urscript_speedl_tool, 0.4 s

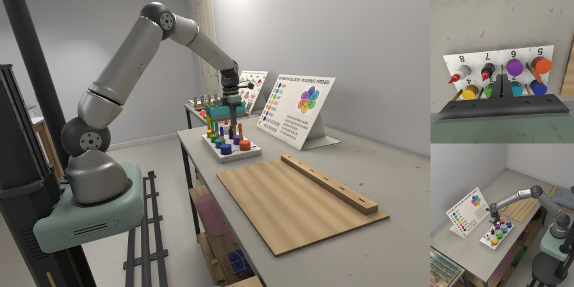R 51 269 1021, 0 100 0, 26 0 -97, 2. Base. Camera 383, -4 33 94, 99 11 0

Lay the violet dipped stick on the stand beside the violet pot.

speedl(in_tool([-0.003, -0.008, 0.038, -0.05, 0.01, 0.00]), a=5)
rq_move(255)
set_base([0.000, 0.000, 0.000])
